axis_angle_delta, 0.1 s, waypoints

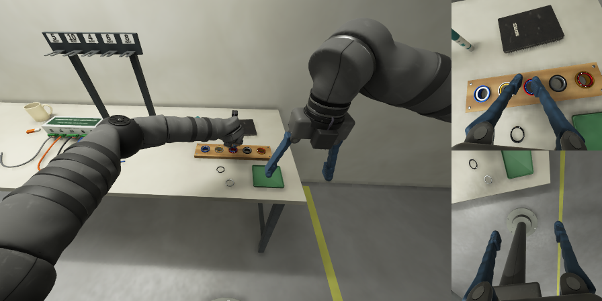R 388 -149 1100, 0 0 -100, 0 -100 0, 124. L 754 22 865, 62 -1 -79, -24 -95 -18, 21. Camera 102 6 1431, 72 5 -69, 7 -100 0

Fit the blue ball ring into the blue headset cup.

left position: 0.1 0.0 -1.3; rotation: -0.48 0.87 0.08 0.4
